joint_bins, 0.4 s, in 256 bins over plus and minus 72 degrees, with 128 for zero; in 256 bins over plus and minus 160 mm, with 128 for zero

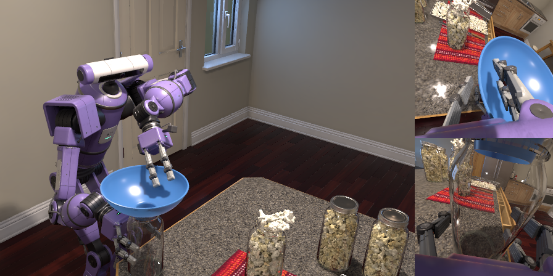R joints 38 28 31 107 -139 53 -15, 710 -417 104, 97 5 -23, 5 -100 -1, 112. L joints 143 21 -89 70 -105 59 110, 692 -309 292, 68 -33 -66, 11 -84 53, 53. Torso joints 428. Camera 1529 -1290 1005, -53 75 -40, 81 59 5

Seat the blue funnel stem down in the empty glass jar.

128 128 128 128 128 128 128 255 133 138 132 139 132 134 129 106 128
